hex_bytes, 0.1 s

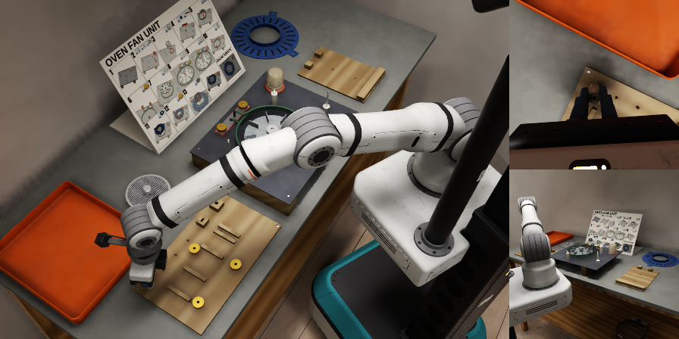R -243 1123 562, -10 100 1, 4 0 100, 16. Base. Camera 1170, 0 79 61, 100 0 0

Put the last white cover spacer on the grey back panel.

8027FF786800800800FFF800800800
